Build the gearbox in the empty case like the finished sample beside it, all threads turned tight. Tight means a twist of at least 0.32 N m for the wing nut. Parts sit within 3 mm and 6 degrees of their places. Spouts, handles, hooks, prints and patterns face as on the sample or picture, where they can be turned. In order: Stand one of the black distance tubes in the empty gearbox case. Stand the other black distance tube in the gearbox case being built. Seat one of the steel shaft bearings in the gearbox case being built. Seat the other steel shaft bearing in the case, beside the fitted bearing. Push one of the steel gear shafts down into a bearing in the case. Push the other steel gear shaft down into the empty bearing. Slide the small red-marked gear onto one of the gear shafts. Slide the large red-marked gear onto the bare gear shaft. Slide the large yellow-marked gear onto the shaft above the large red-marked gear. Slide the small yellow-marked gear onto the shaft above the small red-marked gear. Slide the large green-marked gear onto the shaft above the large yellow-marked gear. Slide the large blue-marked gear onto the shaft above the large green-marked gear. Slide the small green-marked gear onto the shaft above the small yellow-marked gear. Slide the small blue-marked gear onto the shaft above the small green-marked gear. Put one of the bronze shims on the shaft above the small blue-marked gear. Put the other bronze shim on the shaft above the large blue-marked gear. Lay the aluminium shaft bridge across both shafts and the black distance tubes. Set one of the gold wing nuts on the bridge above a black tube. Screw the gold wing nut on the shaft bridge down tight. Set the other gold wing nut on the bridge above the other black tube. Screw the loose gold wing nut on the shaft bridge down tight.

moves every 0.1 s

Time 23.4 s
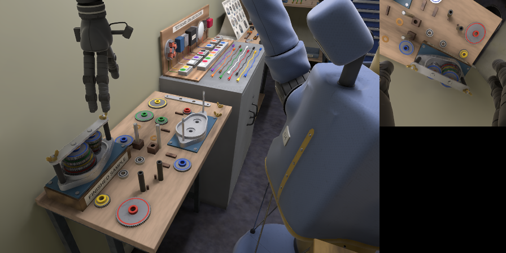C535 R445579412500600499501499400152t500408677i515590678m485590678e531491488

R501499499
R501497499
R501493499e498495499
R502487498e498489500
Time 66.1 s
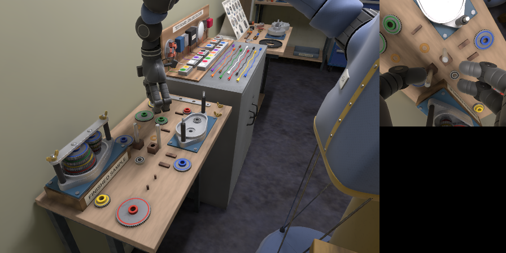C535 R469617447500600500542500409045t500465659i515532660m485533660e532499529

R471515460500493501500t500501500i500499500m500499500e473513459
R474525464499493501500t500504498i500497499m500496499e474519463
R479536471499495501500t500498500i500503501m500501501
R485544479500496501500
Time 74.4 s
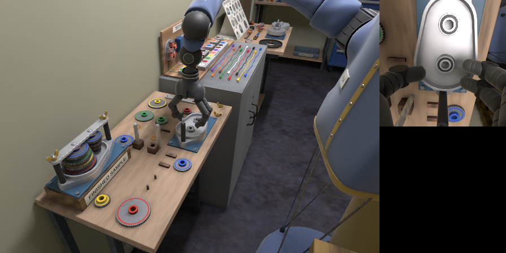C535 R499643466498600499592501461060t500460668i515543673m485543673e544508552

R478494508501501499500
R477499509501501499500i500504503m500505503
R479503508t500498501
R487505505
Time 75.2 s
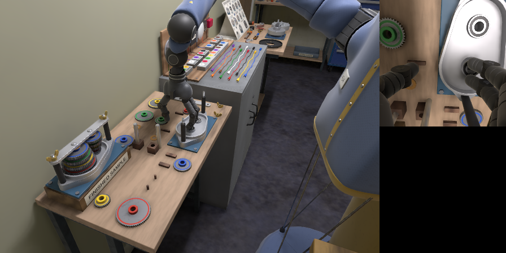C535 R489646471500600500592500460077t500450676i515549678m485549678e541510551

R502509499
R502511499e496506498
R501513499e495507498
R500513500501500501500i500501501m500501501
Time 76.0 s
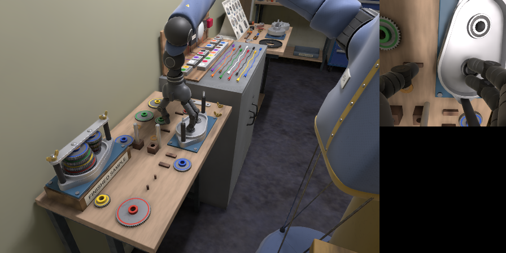C535 R489648471504600498592496461077t500450676i515549677m485549677e540512550

hold
Ri500502503m500501503
R502510500m500502503
R502505500
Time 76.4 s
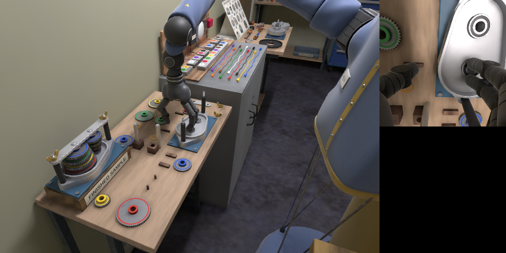C535 R489648471504600498592495461077t500450676i515549678m485549678e540512551

R502495499i500503502
R502482499
R502466497i500501500
R499454494i500498499m500499499e513473497
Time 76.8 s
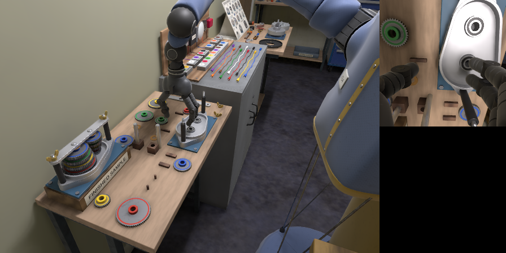C535 R489639470500600500592500460079t500450676i515551680m485551680e543508551

R495453490501501501500m500498498e509472491
R490455485501502500500t500504498i500498499e504476487
R484463479500502500500t500510490i500491490m500491490e497482482
R480472475500503500500t500512485i500488486m500488486
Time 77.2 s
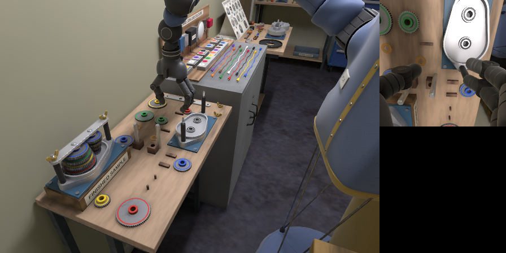C535 R484621464500600500591500458063t500457670i515543673m485543673e545496545

R478484471500503500500t500512486i500487484m500487484
R477495469500503500500t500509491i500489490m500489490
R478508471500503500500t500505496i500490495m500490495
R481518475500503501500i500491499m500491499
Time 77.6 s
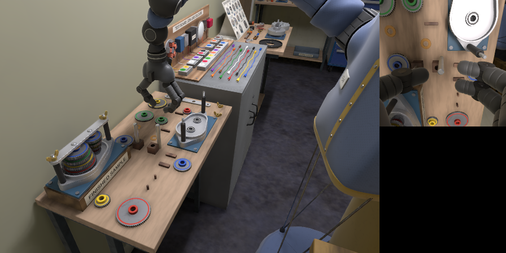C535 R474621452500600500589500454037t500469658i515529660m485528660e537496533

R487523482t500502500i500495500m500495500e481515483
R493523489500501501500t500505501i500495500m500495500
R498517494t500507501i500497500m500497500
R500512498t500503499i500499499m500499499
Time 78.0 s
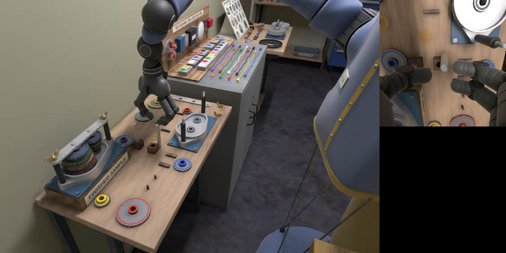C535 R471630448500600501588500452027t500474659i515523660m485523660e530502528

R500505499t500508496i500494497m500494497
R501501499t500500499i500498499m500499499
Rt500504499i500495499m500495499
Rt500498502i500503502m500502502
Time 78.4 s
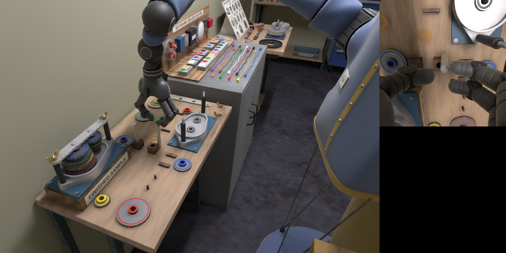C535 R471631448499600500588501452019t500478657i515519659m485519658e530503528

Rt500499502m500503502
R501501499
R501505499
R501511499
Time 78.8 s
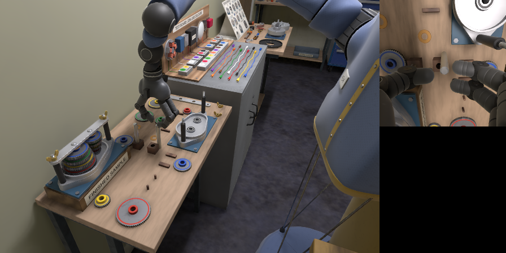C535 R471633448499600500588501452024t500476659i515523660m485522660e530504528

R500516499
R500518499
R501516498500499500500
R501511498
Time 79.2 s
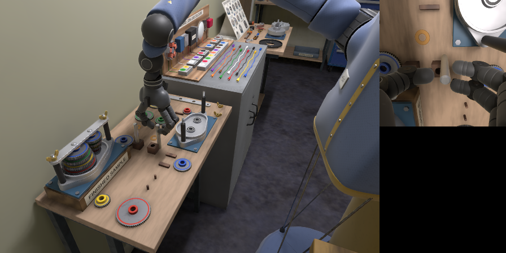C535 R470641448500600500588500453024t500476659i515523660m485523660e527508528

R501507499500500500500t500505500i500496500m500496500e497505499
R501504499t500506500i500495500m500495500
R501502498i500495500m500495500
Rt500504500i500495500m500495500
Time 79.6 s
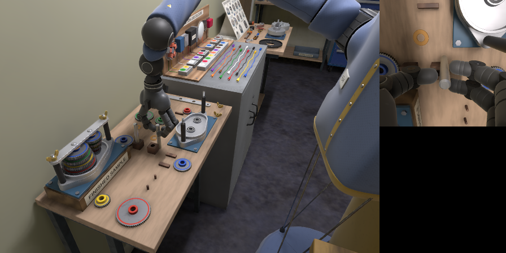C535 R471643448500600500588500453014t500482659i515518660m485518660e526510528

Ri500495500m500495500
Rt500503500i500495500m500495500
Rt500503500i500495500m500495500
Rt500504500i500495500m500495500
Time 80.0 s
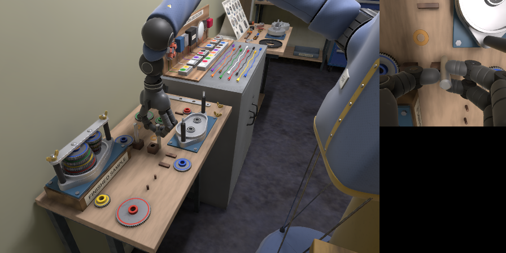C535 R470643448500600500588500453005t500485659i515512661m485512660e526510528

Rt500499500i500495500m500495500
Rt500500499i500499499m500499499
Rt500502498i500499498m500499498
Ri500499498
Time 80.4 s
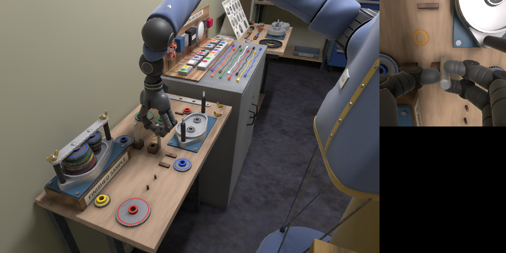C535 R470643448500600500588500453003t500485659i515510660m485510660e526510528

Rt500504498i500497499m500498499
R501498499
R501496499
R501492499
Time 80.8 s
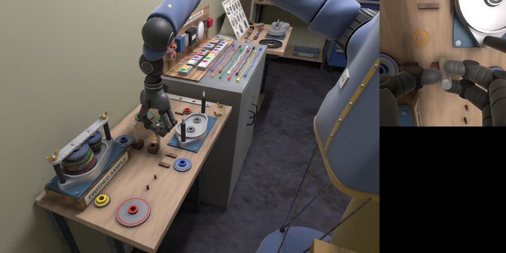C535 R471642448500600500588500453002t500486658i515510660m485510660e526510528

R501487499m500497499
R501482499t500502499i500498499m500498499
R501477499
R502473500t500503499
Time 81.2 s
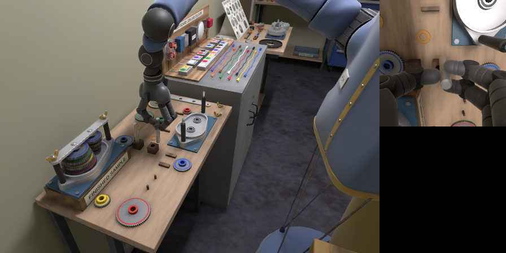C535 R471635448500600500588500453002t500486659i515510660m485510660e529506528

R508475506m500498499e512486507
R516480513i500497498e515488515
R526483522t500503498e520491525
R532486528e525492532
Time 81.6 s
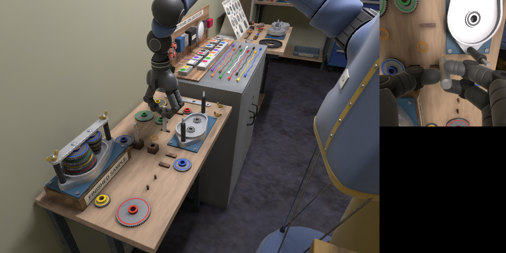C535 R479627455499600500588501453001t500486659i515510660m485510660e536500535

R536491532e528495535
R538494533e528499536
R539496533e529500536
R538499533501500499500e530502536
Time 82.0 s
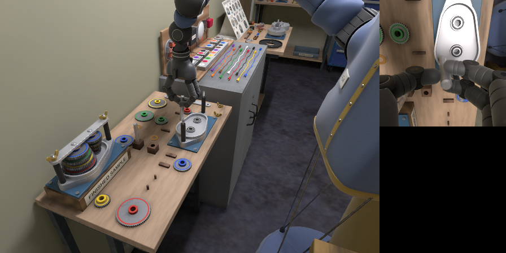C535 R495625470499600500588501453001t500486658i515510660m485510660e549498551

R536502531e528505532
R532504528e526506529
R524507521e518507522
R516509513
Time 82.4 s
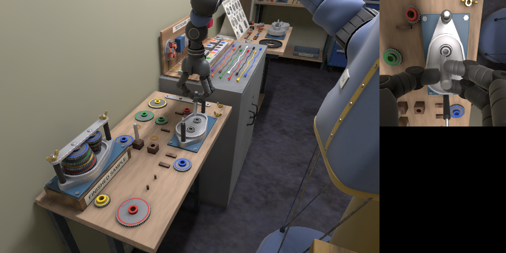C535 R507628481499600500588501453001t500486658i515510660m485510660e560500563

R508510505
R503509501
hold
hold
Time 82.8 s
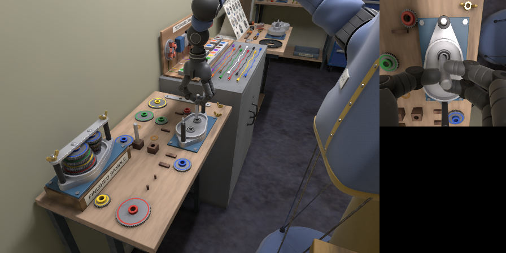C535 R508632482500600501588500453001t500486658i515510660m485510660e560502565

hold
hold
R500499498500500499500
R500499498499500498500
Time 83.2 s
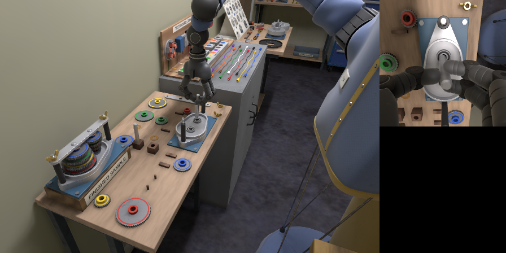C535 R508631482500600501588500453001t500486658i515510660m485510660e560502565

R500500499498500498500
R500502500497500497500
R501505500
R501506499
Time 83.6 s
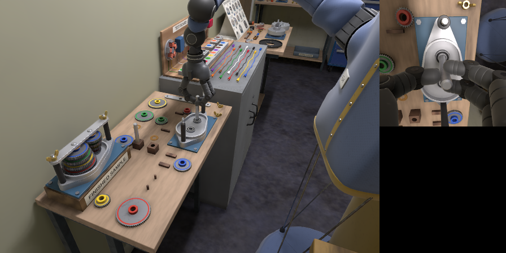C535 R508634482504600497588495453001t500486658i515510660m485510660e560505566

R501506498
R501504498
R501502499
hold
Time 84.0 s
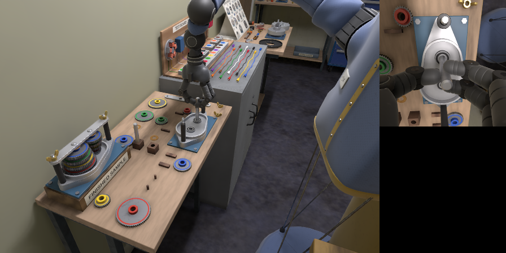C535 R508635482504600497588495453001t500487658i515510660m485509660e559506566

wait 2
Rt500501499i500499499m500500499
Rt500495500i500506500m500506500
Rt500488503i500513501m500514501
Rt500488501i500515501m500515501
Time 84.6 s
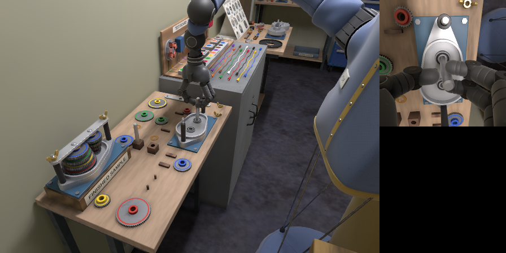C535 R508636482504600497588495453011t500481658i515515660m485515659e559506566

R501499498i500513501m500513501
Ri500509500m500509500
Rm500506500
Rt500499500m500502500
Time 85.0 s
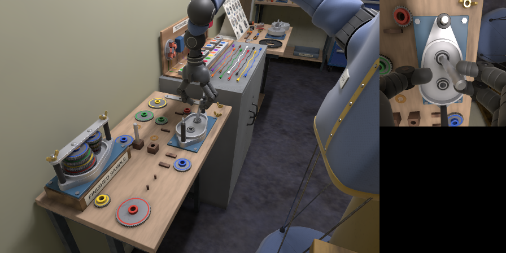C535 R508636482504600497588495453033t500473658i515529660m485528660e558506566

R500497499i500498500m500498500
R500494499i500497500m500497500
R501488499i500497500m500497500e505495501
R501482499e508491501
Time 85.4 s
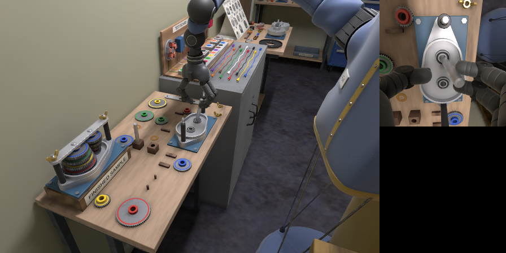C535 R508634482504600497588495453032t500473658i515527660m485527660e559505566

R501477499i500498500e509489501
R501475498m500499500e509489501
R503477497t500491501i500509501m500509501e509490501
R507482495t500488507i500518513m500518513e508492501
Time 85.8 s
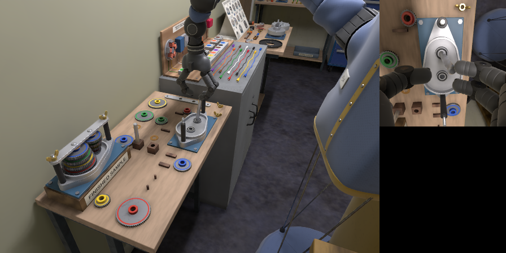C535 R508624482504600497588495453034t500471659i515527661m485527660e563499566

R513484492501500501500t500480517i500522518m500522518
R520485488501500502500t500485515i500515513
R524488486502500502500
R523493487502500502500m500501501
